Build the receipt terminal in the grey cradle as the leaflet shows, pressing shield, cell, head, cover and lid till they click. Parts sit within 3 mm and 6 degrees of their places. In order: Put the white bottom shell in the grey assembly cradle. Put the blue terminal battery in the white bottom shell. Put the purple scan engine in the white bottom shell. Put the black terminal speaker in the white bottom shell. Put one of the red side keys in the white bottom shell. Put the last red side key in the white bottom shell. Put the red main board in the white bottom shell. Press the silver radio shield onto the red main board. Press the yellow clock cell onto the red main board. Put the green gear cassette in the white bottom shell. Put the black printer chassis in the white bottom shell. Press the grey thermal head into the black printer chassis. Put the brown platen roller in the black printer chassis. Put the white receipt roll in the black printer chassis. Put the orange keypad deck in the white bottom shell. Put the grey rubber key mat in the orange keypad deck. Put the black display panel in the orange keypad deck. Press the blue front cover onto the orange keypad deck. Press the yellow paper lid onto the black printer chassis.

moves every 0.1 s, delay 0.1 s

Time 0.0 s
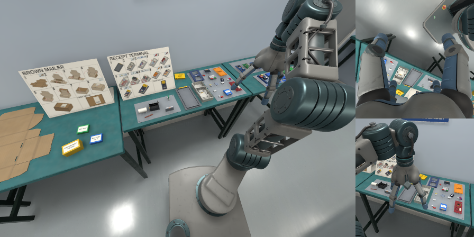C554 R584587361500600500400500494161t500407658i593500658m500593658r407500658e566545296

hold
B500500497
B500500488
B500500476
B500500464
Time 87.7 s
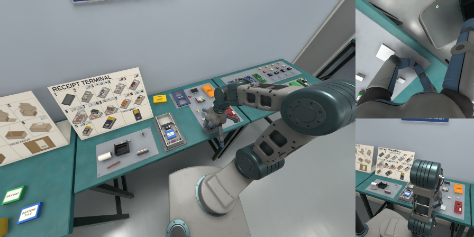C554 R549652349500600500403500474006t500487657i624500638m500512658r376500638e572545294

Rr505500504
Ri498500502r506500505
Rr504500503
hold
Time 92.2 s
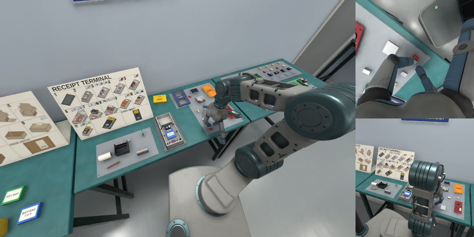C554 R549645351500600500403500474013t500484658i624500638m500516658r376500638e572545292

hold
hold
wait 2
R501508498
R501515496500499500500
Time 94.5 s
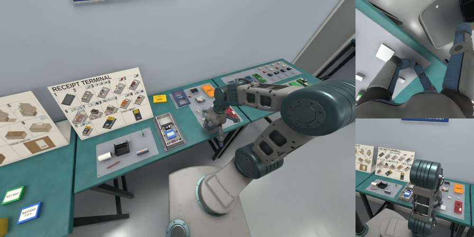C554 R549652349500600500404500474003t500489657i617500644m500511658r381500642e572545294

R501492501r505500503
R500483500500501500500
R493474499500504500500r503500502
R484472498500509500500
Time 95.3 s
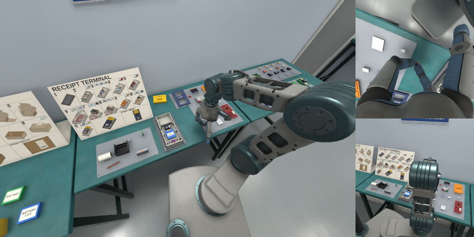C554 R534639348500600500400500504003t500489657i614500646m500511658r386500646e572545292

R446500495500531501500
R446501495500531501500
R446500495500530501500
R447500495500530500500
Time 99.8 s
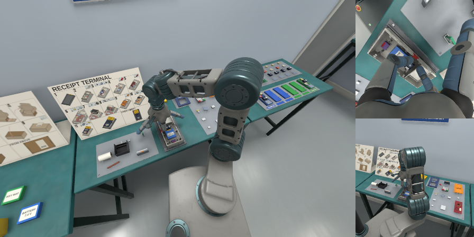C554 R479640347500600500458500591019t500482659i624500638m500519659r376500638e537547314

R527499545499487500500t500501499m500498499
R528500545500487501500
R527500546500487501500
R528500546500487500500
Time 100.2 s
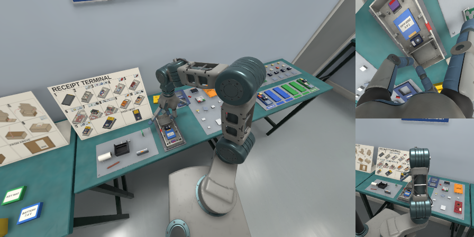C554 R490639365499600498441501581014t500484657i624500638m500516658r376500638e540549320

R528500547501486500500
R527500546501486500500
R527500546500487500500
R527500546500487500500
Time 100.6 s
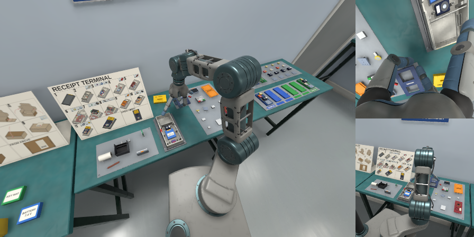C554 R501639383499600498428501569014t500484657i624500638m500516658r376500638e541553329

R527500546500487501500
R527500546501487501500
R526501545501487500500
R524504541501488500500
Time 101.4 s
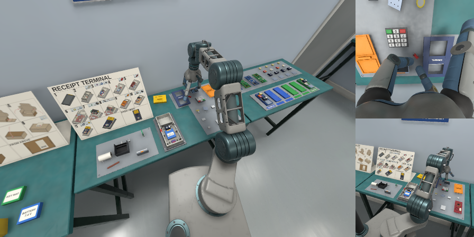C554 R523643419498600496408500538014t500484657i624500638m500516658r376500638e543568353

hold
hold
hold
R500500500
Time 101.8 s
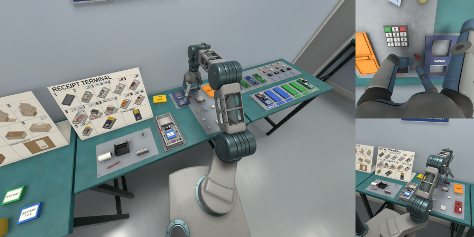C554 R523645420498600497407500538014t500484657i624500638m500516658r376500638e543568353

hold
hold
R499504498500502500500
R498509496500504500500
R498512495500504500500
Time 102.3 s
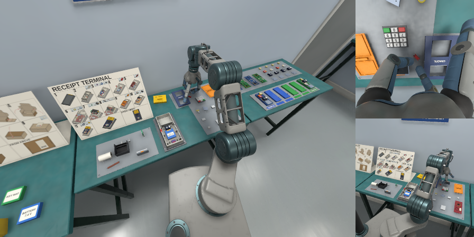C554 R523646419498600497408500540014t500484657i624500638m500516658r376500638e543568353

R499513496500504500500
R500512498
R500510499
hold
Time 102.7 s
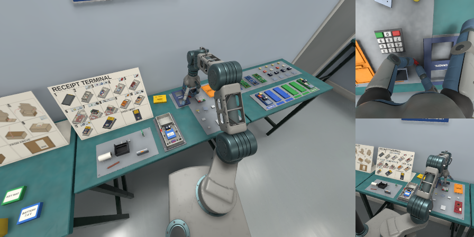C554 R522651418498600497410500544014t500484657i624500638m500516658r376500638e543568353

hold
R500500500
Rt500505500m500494500
hold
Rt500500499m500498499
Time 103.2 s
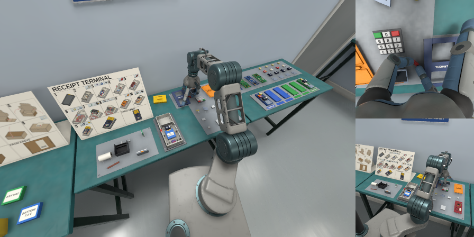C554 R522652418498600497410500544012t500485657i624500638m500515658r376500638e543569353

Rt500503499i498500501m500494497r502500502
Ri497500503r503500503
Ri495500504r504500504
Ri493500505
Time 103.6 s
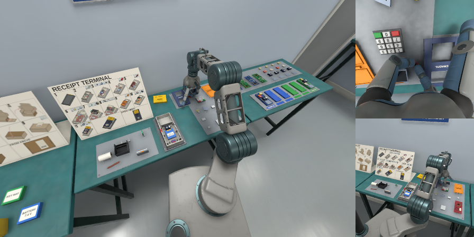C554 R522652418498600497410500544004t500488657i622500640m500511657r378500640e543569353

Ri495500504r503500502
Ri496500503
R500496500i497500502r502500502
R500488500r505500503e502500499
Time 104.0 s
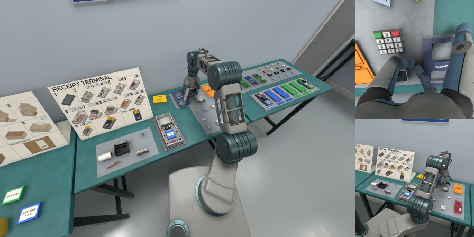C554 R522652418498600497410500544004t500489657i616500644m500511657r381500643e543569353

R498478497500501500500
R496472490500503500500
R491474478500506500500
R486484464500511500500
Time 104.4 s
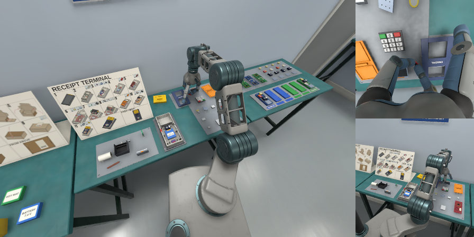C554 R521644416498600497411500546003t500488657i614500646m500510657r386500646e544566350

R484492455500514500500
R482497450500515500500
R481499450499516500500
R482500450499516500500
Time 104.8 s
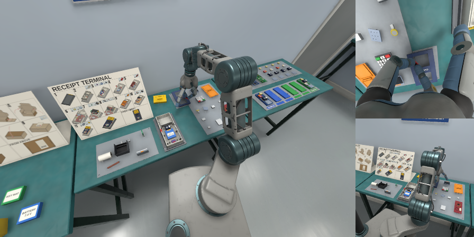C554 R515639398498600498421499561003t500488657i614500646m500510657r387500646e545556336

R482500450499515500500
R482500450499515501500
R481500451499515501500
R481500450499515500500
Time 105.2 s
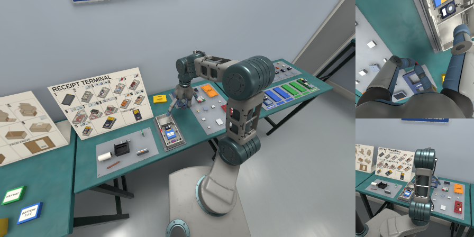C554 R507639377498600499438499578003t500488657i614500646m500510657r387500646e547549322

R482500452499514500500
R484501457499513500500
R487503467499510501500
R492506480499506501500
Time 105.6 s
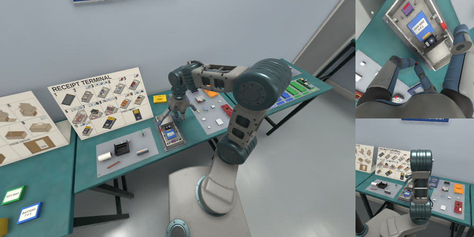C554 R500639357497600500456499590003t500488657i614500646m500510657r387500646e549546312

R496506491499503500500
R498504497
hold
hold
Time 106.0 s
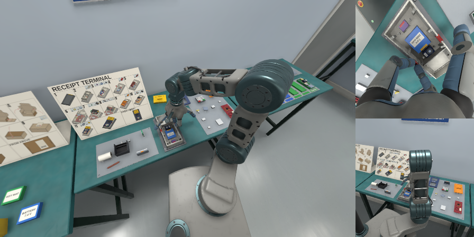C554 R497642351497600499462500592003t500488657i614500646m500510657r387500646e549546310

hold
R500500500
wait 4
R500501500
R499502500500499500500
R499503500
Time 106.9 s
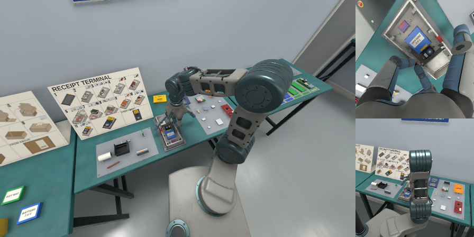C554 R497642351497600499461500592003t500488657i614500646m500510657r387500646e549546310

R499504500
R500504500
R500504500
R500503500
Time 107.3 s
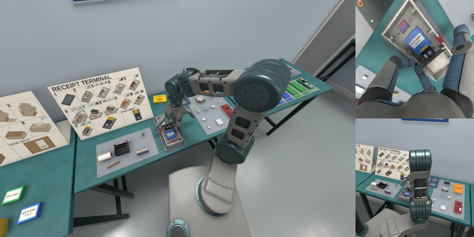C554 R497644351497600499460500592003t500488657i614500646m500510657r387500646e549546311

R500502500
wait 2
Rt500501499i501500500m500498499r499500500
Rt500499500i504500497m500501500r497500498
Rt500496500i508500494m500504500r494500496
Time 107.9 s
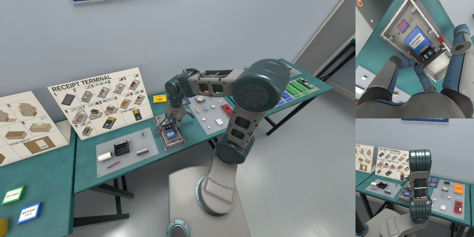C554 R497644351497600499460500592003t500488657i615500646m500510657r386500646e548546311

Ri509500493m500505501r492500494
Rt500495501m500506501r493500495
Rm500507502r495500496
Rt500495502
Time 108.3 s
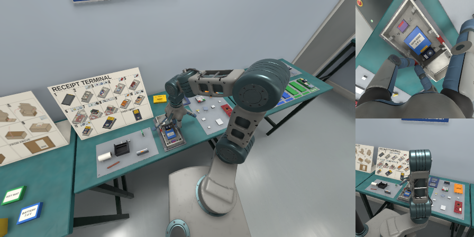C554 R497644351497600499460500592007t500487656i624500639m500512656r378500640e548546311

Rt500495502m500507503
Rt500494502m500508503
hold
Rt500494503m500509504
R501497500t500494503
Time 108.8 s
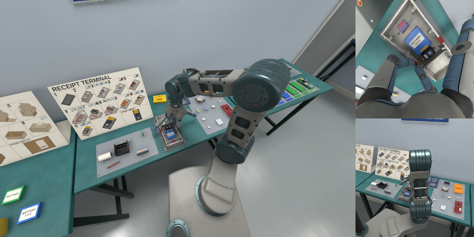C554 R497644351497600499460500592010t500485656i624500638m500514656r376500638e548546311

R502489500t500499500m500501500r501500500
R511485503t500503499i497500502m500495498r503500502
R526486508t500502499i500500499m500497499r499500499
R540491512i501500499
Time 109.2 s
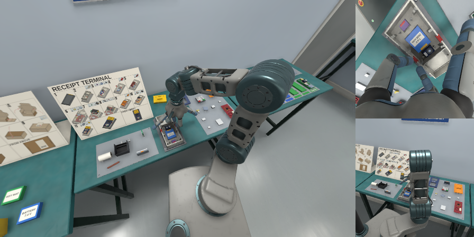C554 R499640352497600499460500592015t500483657i623500639m500517657r378500639e551546309

R548496514r498500499
R550500515500501499500
R550500515e519501493
R550500515
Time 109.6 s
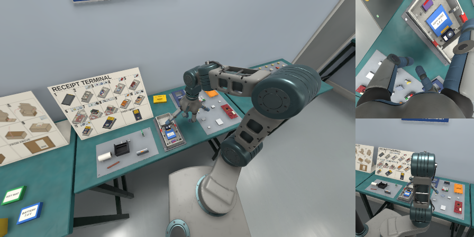C554 R518638357497600499461500592014t500484657i624500638m500516657r376500638e559545305

R550500514
R549500515501500499500
R550500515
R551500515500501498500
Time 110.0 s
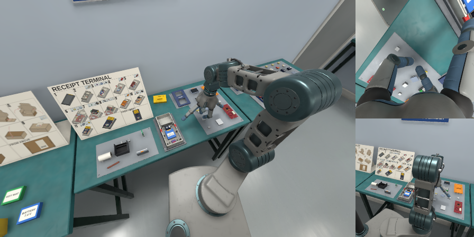C554 R539638364497600499461500592014t500484657i624500638m500516657r376500638e566546302

R550500515
R549500515
R549500515501501499500
R549500515
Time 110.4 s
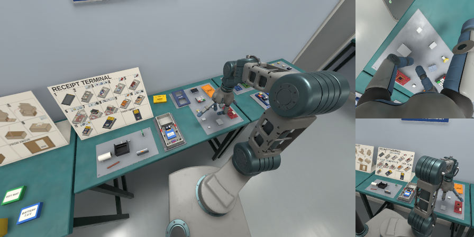C554 R561638370498600499461501592014t500484657i624500638m500516657r376500638e570546304

R549500515
R548502514
R543505513501501499500
R530508509
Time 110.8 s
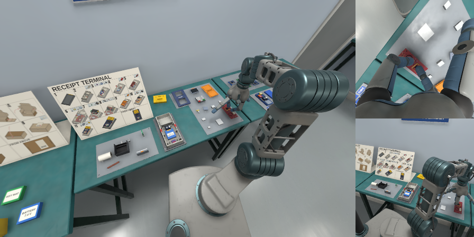C554 R582638376499600499462500593014t500484657i624500638m500516657r376500638e576548310

R515512505
R504511501
R500506500
hold
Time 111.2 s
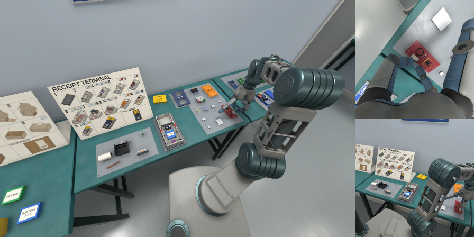C554 R590643379499600500463500593014t500484657i624500638m500516657r376500638e579550313

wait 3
R500500500
hold
hold
R499509500
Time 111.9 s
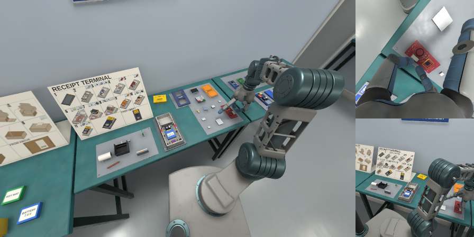C554 R590643379499600500463500593014t500484657i624500638m500516657r376500638e578550313

R498517499
R499518500
R500514500500500499500
R500507500
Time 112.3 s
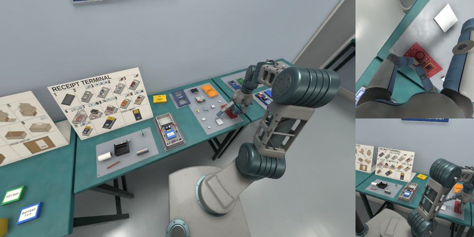C554 R590648379499600500463500593014t500484657i624500638m500516657r376500638e579551315

hold
hold
R500501500t500504500m500496500
hold
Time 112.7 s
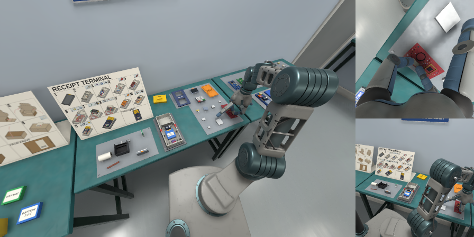C554 R590650379500600500463500593013t500484657i624500638m500516657r376500638e579551316

Rt500504500m500495500
Rm500495500
Rt500501499m500499499
Rt500504498i497500503m500495497r502500502
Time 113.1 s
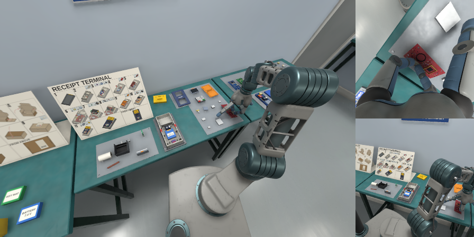C554 R590650379500600500463500593007t500487658i624500638m500512658r376500638e579551316

Rt500505497i493500506m500493495r506500505
Rr507500506
Ri493500505r507500506
Ri493500505r507500505
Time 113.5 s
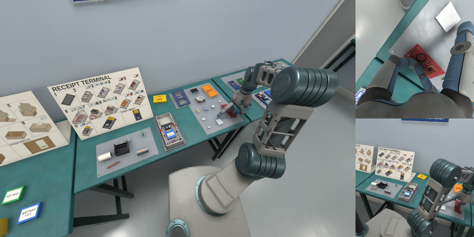C554 R590650379500600500463500593007t500487657i618500643m500513657r382500643e579551316

Rt500505498i493500505r507500505
R500499500i493500505r506500504
R500492500i493500505r507500505e503500495
R498483499t500504498i493500504m500493497r506500504
